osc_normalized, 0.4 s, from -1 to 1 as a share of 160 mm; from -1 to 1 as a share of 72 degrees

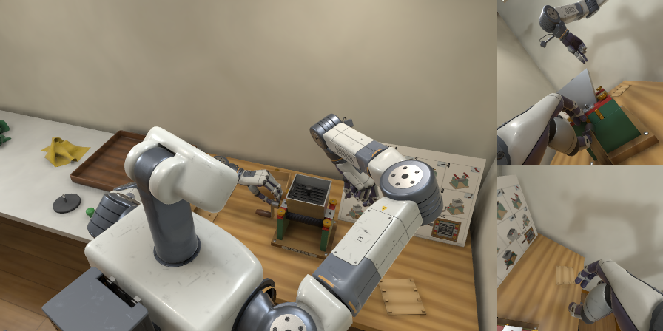R 586 -119 1025, 0 0 -100, 6 -100 0, 35, tips 15 22 125, 24 72 125, 6 72 126, -10 41 66, -21 39 60. L 597 170 850, 20 -65 -73, -22 70 -68, 25, tips 16 -24 125, 24 -64 126, 6 -65 125, -10 -40 66, -22 -39 60. Base. Camera -201 -365 1780, 61 49 -63, 61 -80 -3

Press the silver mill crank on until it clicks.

[0.000, 0.000, 0.000, 0.000, 0.000, 0.000, 0.27, 0.000, 0.000, 0.000, 0.000, 0.000, 0.000, 0.000, 0.000, 0.000, 0.000, 0.000, 0.000, 0.000, 0.000, 0.000, 0.002, 0.000, -0.001, 0.000, 0.000, 0.000, 0.82, -0.003, -0.020, -0.014, 0.000, 0.000, 0.000, 0.000, 0.000, 0.000, 0.000, 0.000, 0.000, 0.000, 0.000, 0.000, 0.000, 0.000, 0.000]
